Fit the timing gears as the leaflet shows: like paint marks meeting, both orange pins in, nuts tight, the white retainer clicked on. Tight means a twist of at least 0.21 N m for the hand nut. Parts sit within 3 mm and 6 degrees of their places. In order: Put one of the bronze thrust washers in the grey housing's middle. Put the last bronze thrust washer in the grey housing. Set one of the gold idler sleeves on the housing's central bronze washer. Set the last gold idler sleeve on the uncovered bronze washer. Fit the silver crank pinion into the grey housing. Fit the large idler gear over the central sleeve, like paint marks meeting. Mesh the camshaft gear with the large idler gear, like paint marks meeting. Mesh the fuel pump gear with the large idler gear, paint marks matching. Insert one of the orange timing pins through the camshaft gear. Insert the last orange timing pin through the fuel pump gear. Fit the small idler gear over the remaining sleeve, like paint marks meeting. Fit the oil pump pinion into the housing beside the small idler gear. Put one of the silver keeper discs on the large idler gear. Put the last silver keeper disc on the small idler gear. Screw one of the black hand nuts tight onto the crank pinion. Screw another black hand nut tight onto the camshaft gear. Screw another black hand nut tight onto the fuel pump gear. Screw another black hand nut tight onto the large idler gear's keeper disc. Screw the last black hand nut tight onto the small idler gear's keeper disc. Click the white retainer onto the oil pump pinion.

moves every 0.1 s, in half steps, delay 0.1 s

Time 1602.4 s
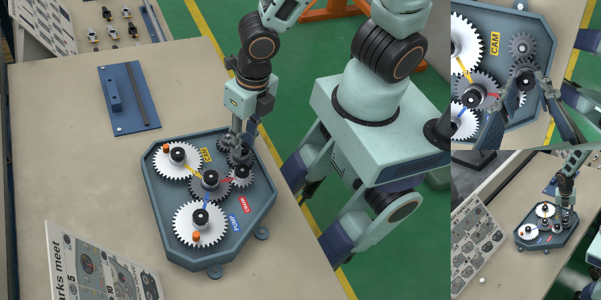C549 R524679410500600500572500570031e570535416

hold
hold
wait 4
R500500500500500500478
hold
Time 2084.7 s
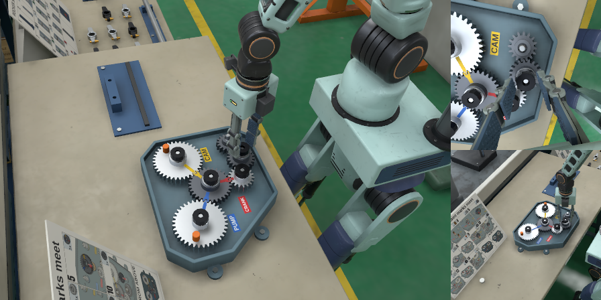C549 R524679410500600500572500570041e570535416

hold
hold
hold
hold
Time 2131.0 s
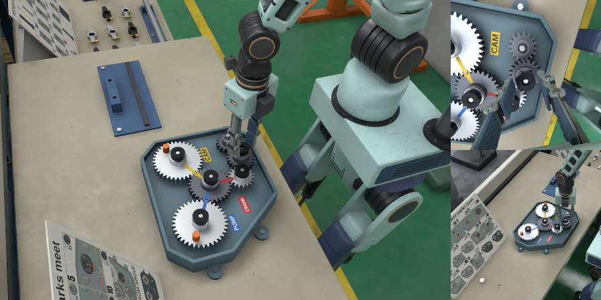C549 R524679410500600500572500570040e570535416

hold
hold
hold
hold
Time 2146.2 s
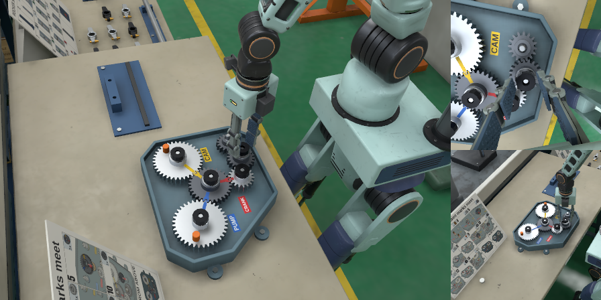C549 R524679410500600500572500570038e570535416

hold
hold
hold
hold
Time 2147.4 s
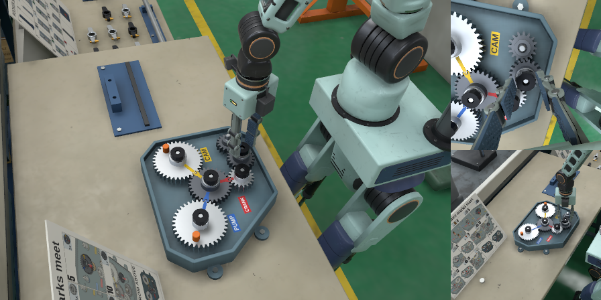C549 R524679410500600500572500570043e570535416

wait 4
R500500500500500500478
hold
hold
hold
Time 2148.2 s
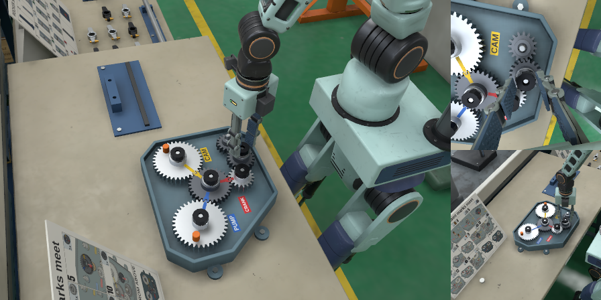C549 R524679410500600500572500570034e570535416

hold
hold
hold
hold
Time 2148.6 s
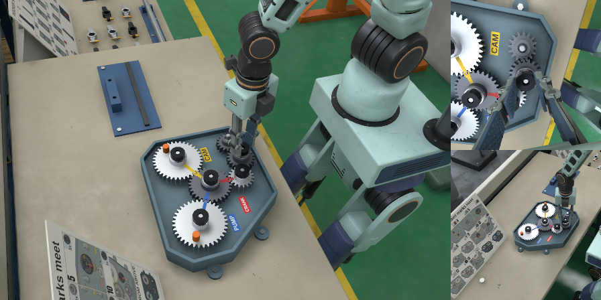C549 R524679410500600500572500570031e570535416

hold
hold
hold
R500500500500500500514
R500500500500500500509
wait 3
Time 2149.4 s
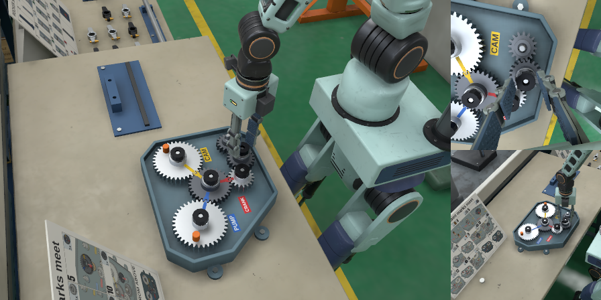C549 R524679410500600500572500570041e570535416

hold
hold
hold
R500500500500500500478
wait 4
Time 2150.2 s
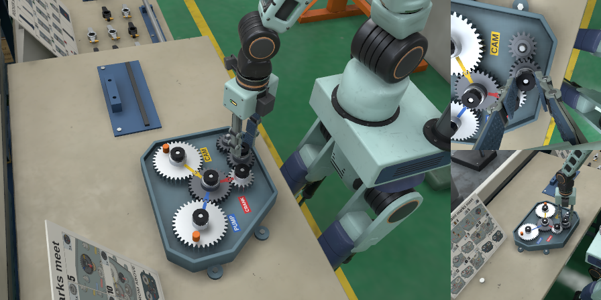C549 R524679410500600500572500570032e570535416

hold
hold
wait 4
R500500500500500500515
R500500500500500500509
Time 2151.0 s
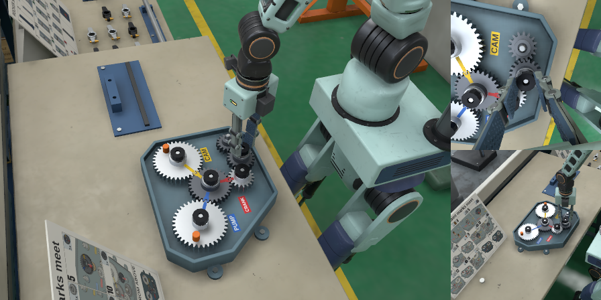C549 R524679410500600500572500570031e570535416

hold
hold
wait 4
R500500500500500500478
hold
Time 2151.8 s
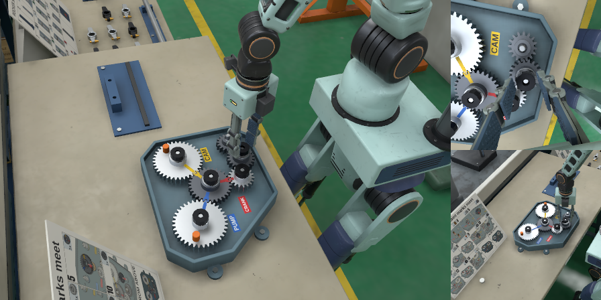C549 R524679410500600500572500570040e570535416

hold
hold
hold
hold
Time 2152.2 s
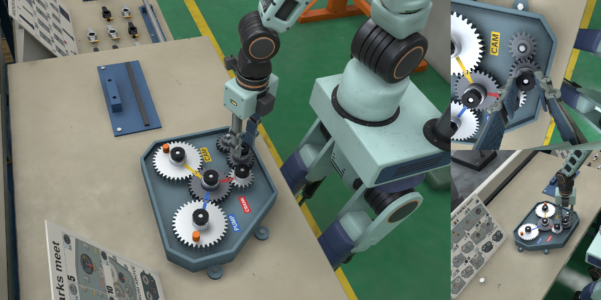C549 R524679410500600500572500570031e570535416

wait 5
R500500500500500500514
R500500500500500500509
hold
hold
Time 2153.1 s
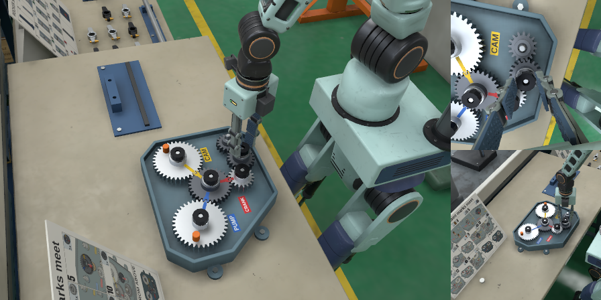C549 R524679410500600500572500570040e570535416

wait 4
R500500500500500500478
hold
hold
hold
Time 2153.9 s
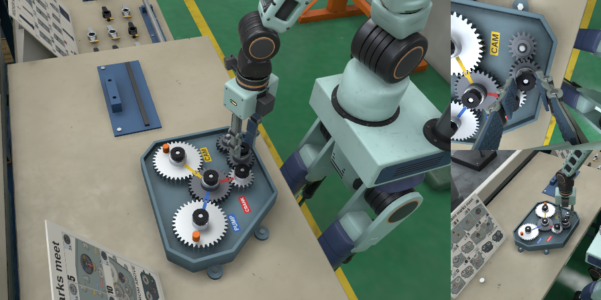C549 R524679410500600500572500570033e570535416

hold
hold
hold
hold
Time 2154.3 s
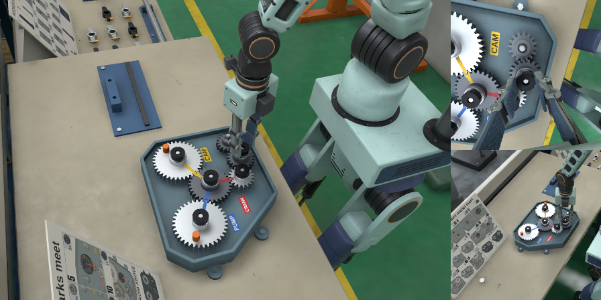C549 R524679410500600500572500570031e570535416

hold
hold
hold
R500500500500500500515
R500500500500500500509
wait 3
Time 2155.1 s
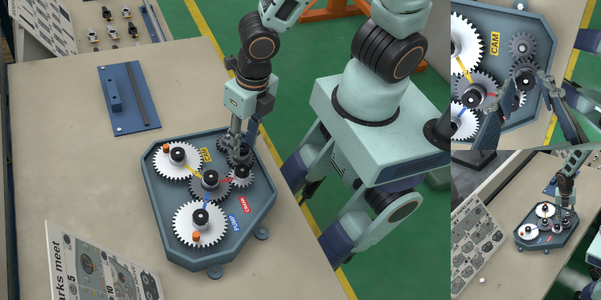C549 R524679410500600500572500570041e570535416

hold
hold
hold
R500500500500500500478
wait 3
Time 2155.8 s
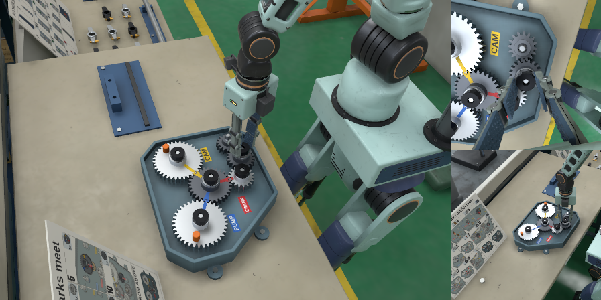C549 R524679410500600500572500570032e570535416

hold
hold
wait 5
R500500500500500500514
R500500500500500500509
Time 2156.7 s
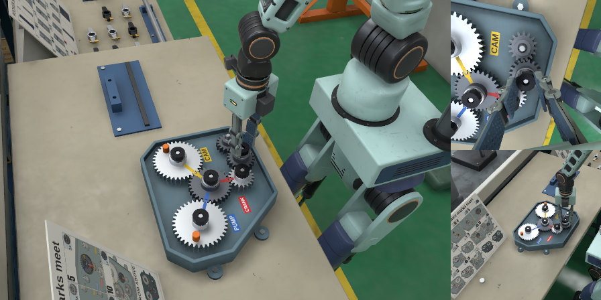C549 R524679410500600500572500570031e570535416

hold
hold
hold
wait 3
R500500500500500500478
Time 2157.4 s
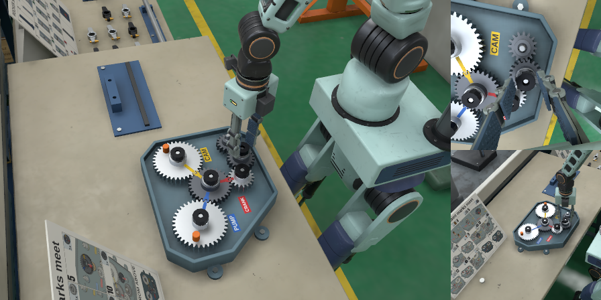C549 R524679410500600500572500570041e570535416

hold
hold
hold
hold
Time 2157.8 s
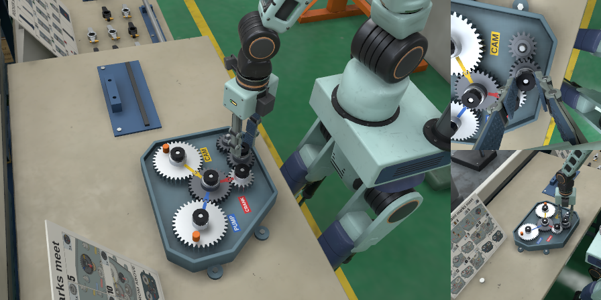C549 R524679410500600500572500570032e570535417

hold
hold
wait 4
R500500500500500500515
R500500500500500500509
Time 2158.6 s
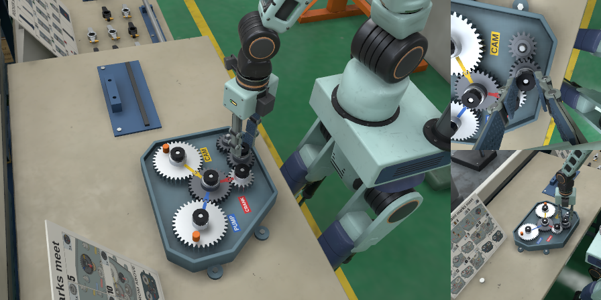C549 R524679410500600500572500570031e570535416

hold
hold
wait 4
R500500500500500500478
hold
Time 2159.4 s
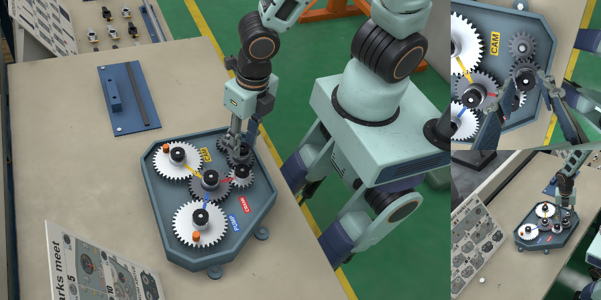C549 R524679410500600500572500570041e570535416

hold
hold
hold
hold
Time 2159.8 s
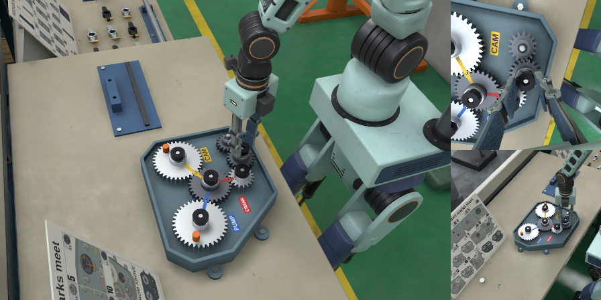C549 R524679410500600500572500570032e570535416

hold
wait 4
R500500500500500500515
R500500500500500500509
hold
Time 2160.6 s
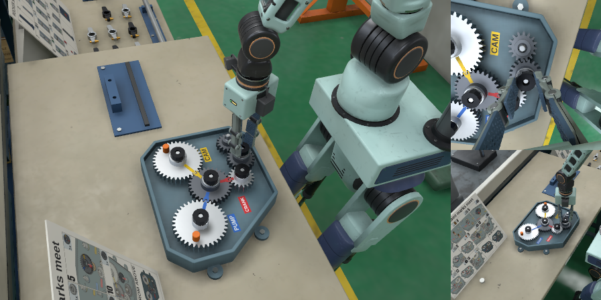C549 R524679410500600500572500570033e570535416

hold
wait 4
R500500500500500500478
hold
hold
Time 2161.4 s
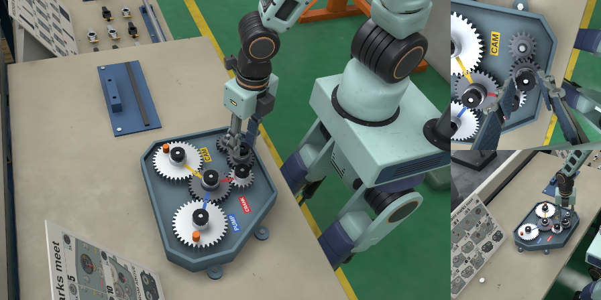C549 R524679410500600500572500570039e570535416

hold
hold
hold
hold
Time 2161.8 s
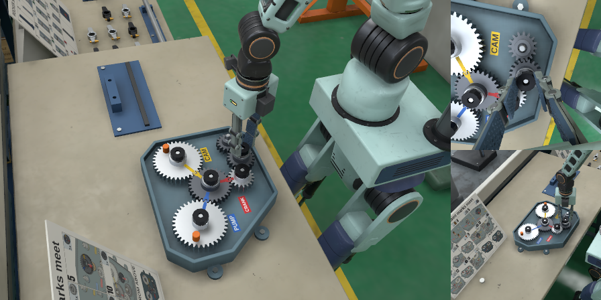C549 R524679410500600500572500570031e570535416

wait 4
R500500500500500500515
R500500500500500500509
hold
hold
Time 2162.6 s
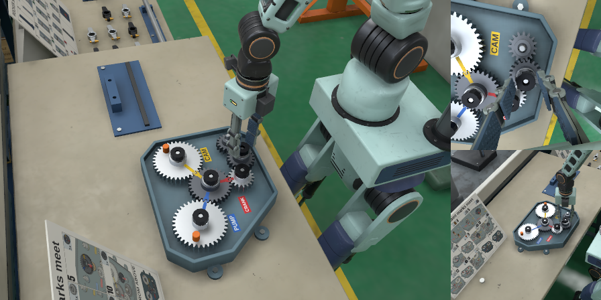C549 R524679410500600500572500570040e570535416

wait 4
R500500500500500500478
hold
hold
hold
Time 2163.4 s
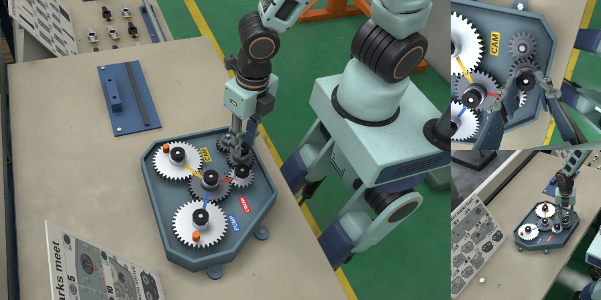C549 R524679410500600500572500570032e570535416

hold
hold
hold
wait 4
R500500500500500500515
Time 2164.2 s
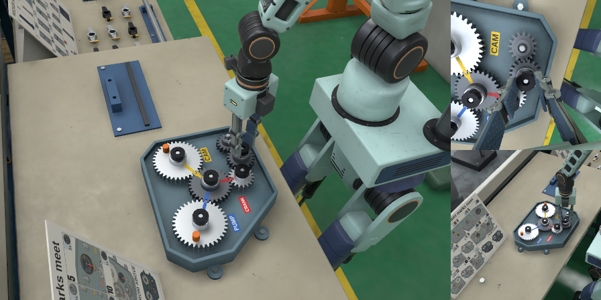C549 R524679410500600500572500570031e570535416

R500500500500500500509
hold
hold
hold
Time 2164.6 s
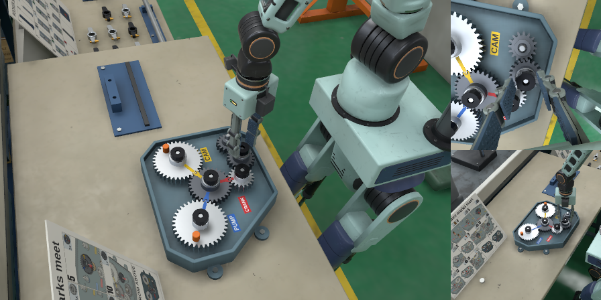C549 R524679410500600500572500570041e570535416

hold
hold
hold
R500500500500500500478
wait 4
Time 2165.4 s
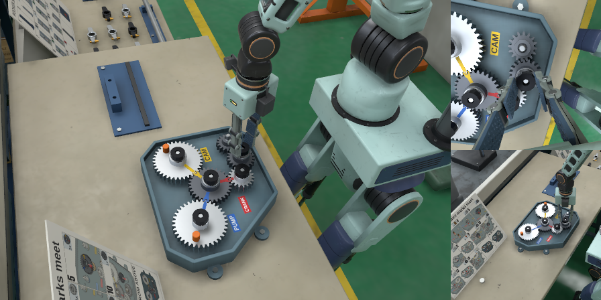C549 R524679410500600500572500570032e570535416

hold
hold
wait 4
R500500500500500500514
R500500500500500500509
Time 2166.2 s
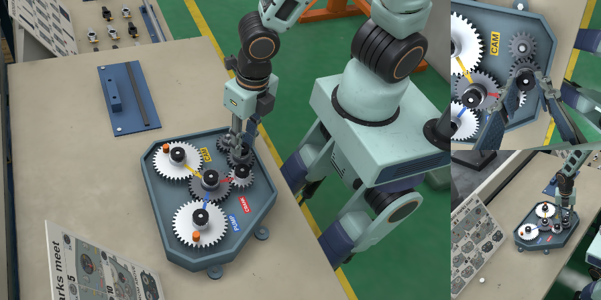C549 R524679410500600500572500570031e570535416

hold
hold
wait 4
R500500500500500500478
hold
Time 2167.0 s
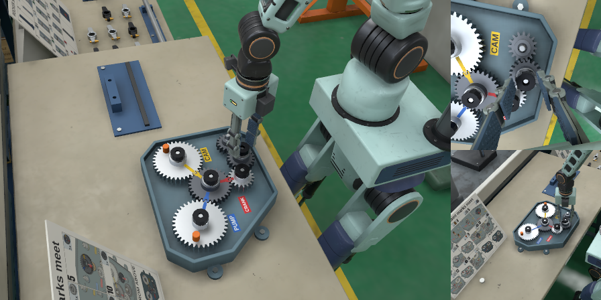C549 R524679410500600500572500570041e570535416

hold
hold
hold
hold
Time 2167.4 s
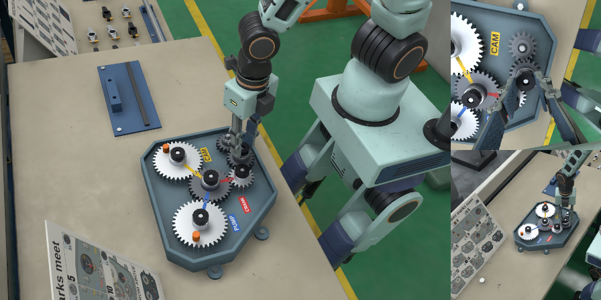C549 R524679410500600500572500570032e570535416

hold
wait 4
R500500500500500500515
R500500500500500500509
hold
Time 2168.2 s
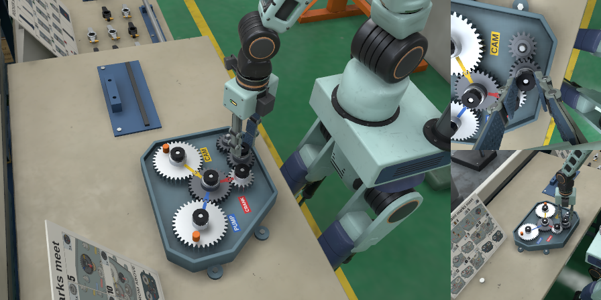C549 R524679410500600500572500570035e570535416

hold
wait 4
R500500500500500500478
hold
hold
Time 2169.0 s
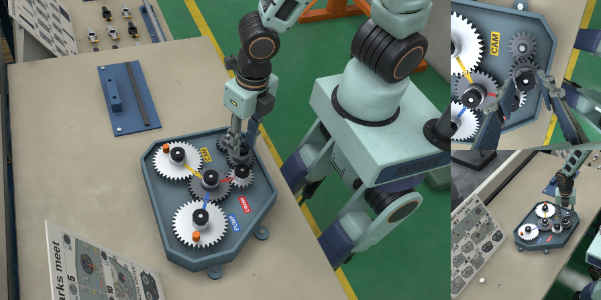C549 R524679410500600500572500570038e570535416

hold
hold
hold
hold
